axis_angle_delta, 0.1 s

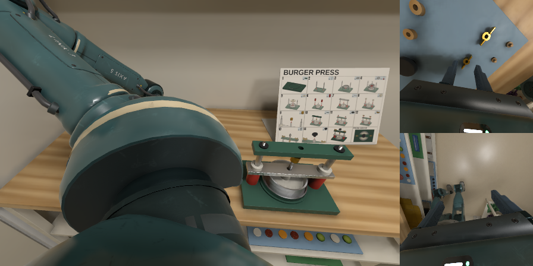R 307 -281 263, 0 0 -100, 0 -100 0, 110. L 53 549 59, 0 0 -100, -1 -100 0, 39. Base. Head 72 39. Camera 55 81 483, 23 74 -64, 95 -30 0

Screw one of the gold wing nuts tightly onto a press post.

right position: 0.0 0.0 0.0
left position: 0.0 0.0 -0.6; rotation: 0.67 -0.21 0.71 0.7
